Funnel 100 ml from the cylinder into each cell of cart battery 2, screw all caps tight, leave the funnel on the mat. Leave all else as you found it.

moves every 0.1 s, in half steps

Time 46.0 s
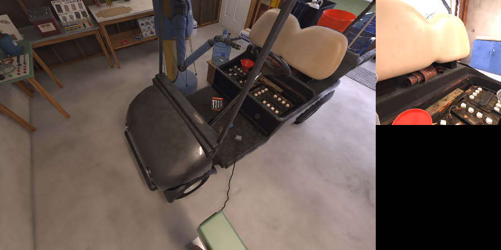C554 R643723692596505473473501404152t500397670i515604670m485604670e476786681

R421544414505524507500t500511507i500488508m500488508e416500513
R421542414505524507500t500509504i500487506m500487506
R421542414505524507500t500507501i500488503m500488503
R421544412505524507500t500507500i500488501m500488501
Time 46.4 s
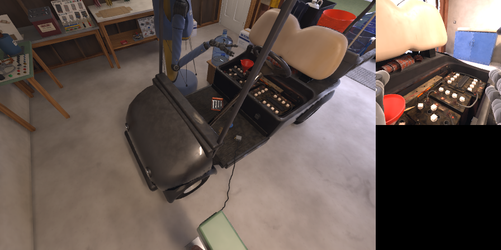C554 R625733672590511458458502409152t500411677i515588678m485588678e458785681

R421544412503524507500t500503500i500488500m500488500e429490509
R421544412503526507500t500504500i500489500m500489500e433488510
R421544412505526507500t500509500i500489500m500489500e437488510
R421542414504524509500t500510500i500489500m500489500e440486507
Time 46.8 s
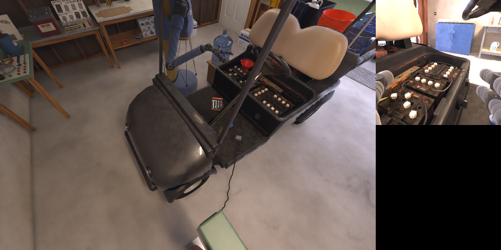C554 R607744652581517444443503418133t500418677i515574678m485574678e441781681

R419544413504524509500t500509500i500490500m500490500e442484505
R419544411505526507500t500508500i500496500m500496500e446482504
R421542412503526507500t500508500i500497500m500497500
R423542412503524507500i500500499m500500499
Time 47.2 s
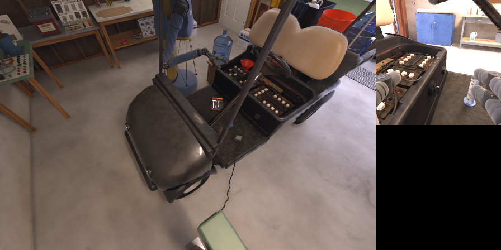C554 R589754632569524432429502429113t500429677i515565678m485565678e427776680

R429538421505522507500i500493500m500493500
R437532433505520507500t500500499i500499500m500499500e470486496
R452526450503516505500t500504500i500496501m500496501
R470516466501510504500t500502499i500502500m500502500
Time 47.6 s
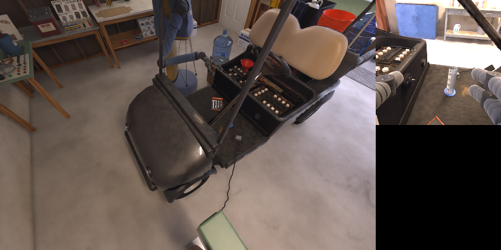C554 R576762616559528424421501439107t500433677i515562678m485562678e419772678

R485506483500506502500t500502500i500502500m500502500
hold
hold
hold
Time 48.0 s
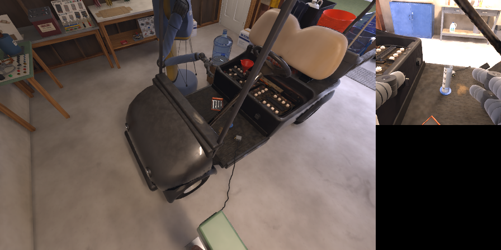C554 R574763614557529423419500441107t500435677i515564678m485564678e419772679

hold
hold
R500498500
hold
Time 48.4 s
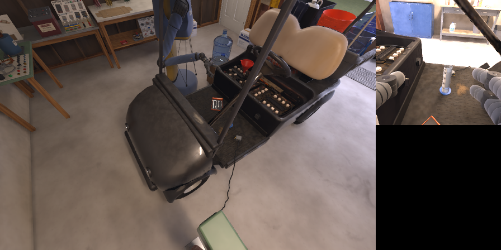C554 R574763614556529423419500441107t500435677i515564678m485564678e419772679

hold
hold
R500500502
R500512502e499512494
R500528502e499530494
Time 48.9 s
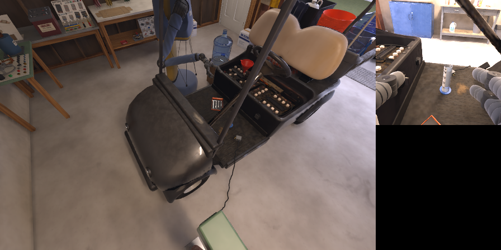C554 R574766614556529423419500441107t500435677i515564678m485564678e419773679

R500542500e497538495
R500548500e494536497
R500544502e495536495
R499538504e497538495
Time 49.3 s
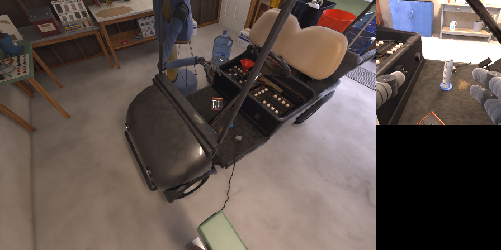C554 R574776614556529423419500441107t500435677i515564678m485564678e419782679

R500538502e497538495
R500538502e497538495
R500536502e499538494
R500528502e501538492
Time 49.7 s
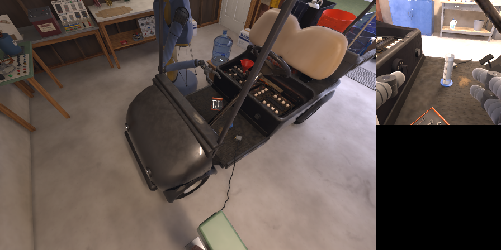C554 R574785614556529423419500441107t500435677i515564678m485564678e419792679

R500512502e501526494
hold
hold
hold
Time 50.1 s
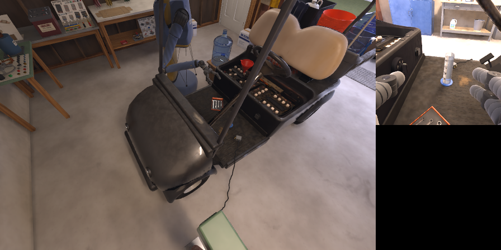C554 R574786614556529423419500441107t500435677i515564678m485564678e419795679

hold
R505508485
R514518468496502497500
R524530450494502497500
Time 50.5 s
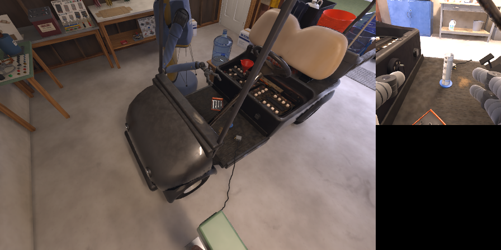C554 R576789609556527422419500442107t500435677i515564678m485564678e420795677

R531540435493502497500e516488456
R536548419491504494500e525490454
R540554410489504492500e534496458
R542558406489504492500e544500463
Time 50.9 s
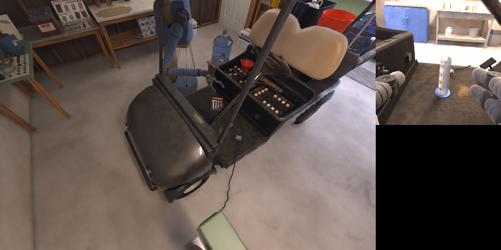C554 R585801589555518418417500444107t500435677i515564678m485564678e426794668

R542558406491504494500e551504467
R543556404489504494500e559506470
R542558406489504494500e566510476
R541562410491504494500e571512481
